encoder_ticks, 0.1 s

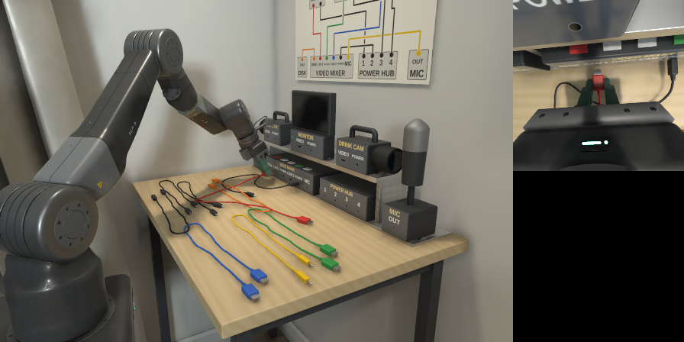R joints -52 60 56 -25 47 59, 616 501 37, 45 6 -89, 14 -99 0, 20. Torso joints 369. Base. Camera 207 -629 375, 30 91 -27, 95 -32 -3
1457,2726,2682,1758,2587,2715,20,369,0,0,2048

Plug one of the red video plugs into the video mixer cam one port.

1458,2728,2677,1759,2589,2713,0,369,0,0,2048
